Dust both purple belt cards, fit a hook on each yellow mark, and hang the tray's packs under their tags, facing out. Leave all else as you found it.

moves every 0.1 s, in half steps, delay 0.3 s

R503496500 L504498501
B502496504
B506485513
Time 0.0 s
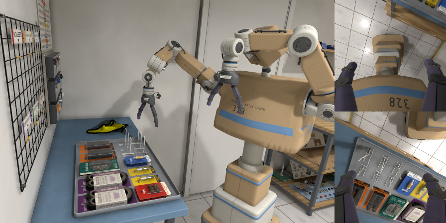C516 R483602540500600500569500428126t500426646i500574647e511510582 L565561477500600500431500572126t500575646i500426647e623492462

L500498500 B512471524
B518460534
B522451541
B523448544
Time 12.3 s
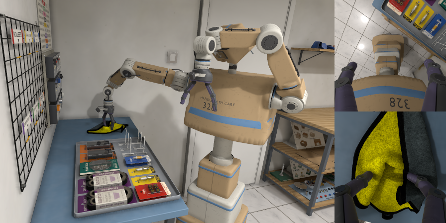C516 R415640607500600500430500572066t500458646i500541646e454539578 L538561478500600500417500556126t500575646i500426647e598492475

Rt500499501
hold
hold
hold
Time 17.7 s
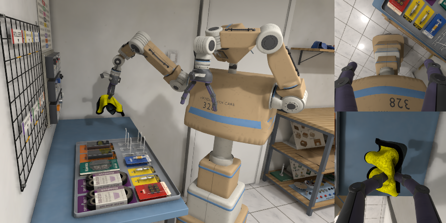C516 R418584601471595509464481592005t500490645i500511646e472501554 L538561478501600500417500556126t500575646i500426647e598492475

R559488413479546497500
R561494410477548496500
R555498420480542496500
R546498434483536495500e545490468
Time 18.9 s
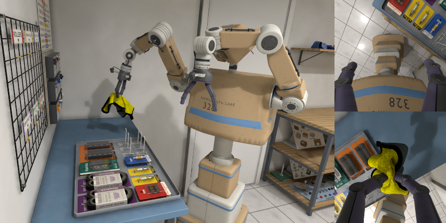C516 R438577569475597502525505597004t500490645i500511646e495493531 L538561478500600500417500556126t500575646i500426647e598492475

hold
B500500503
B500500512
B500500526
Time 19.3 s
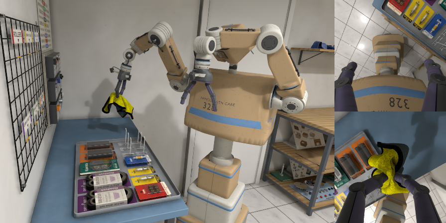C516 R438577569475597501525505597004t500490645i500511646e495492531 L538561478500600500417500556126t500575646i500426647e598492475

B500500539
B500500550
B500500561
B500500569
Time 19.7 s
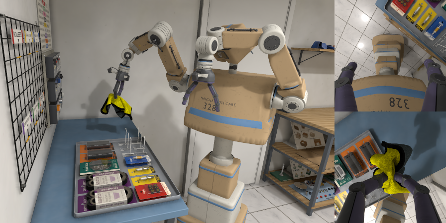C516 R436577561475597500520505598004t500490645i500511646e495492528 L541561476500600500414500551126t500575646i500426647e600492475

B500500574
B500500576
R504496501499500501500 B501500576
B501500572
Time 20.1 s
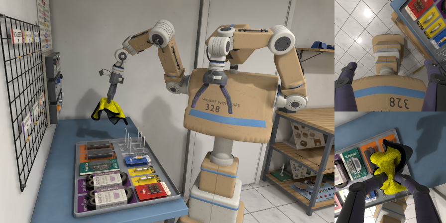C516 R433577529476597495499505600004t500490645i500511646e498493507 L554561467500600500405500532126t500575646i500426647e612492480

B500500567
B500500558
R502498504 B500500547
B500500536
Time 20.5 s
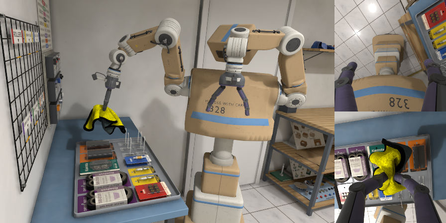C516 R437577499477597490480505598004t500490645i500511646e503492493 L566561462500600500401500513126t500575646i500426647e620492485

B500500522
B500500509
hold
hold
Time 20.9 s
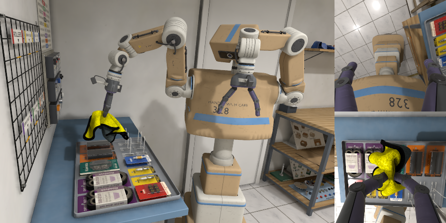C516 R442578480479597487467505594004t500490645i500511646e510493480 L576561460500600500400500500126t500575646i500426647e627492491

B500500500
hold
hold
hold
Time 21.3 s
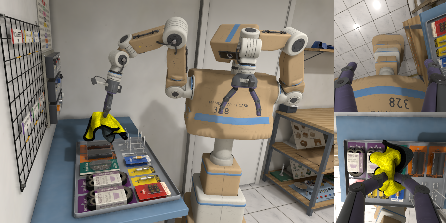C516 R442578479479597487466505594004t500490645i500511646e510493480 L576561460500600500400500500126t500575646i500426647e627492491

hold
hold
hold
hold
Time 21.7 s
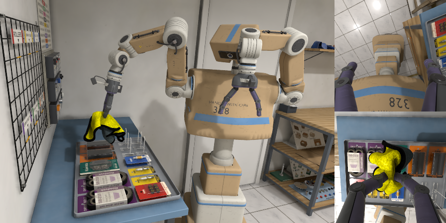C516 R442578479479597487466505594004t500490645i500511646e510493480 L576561460500600500400500500126t500575646i500426647e627492491

hold
hold
hold
hold
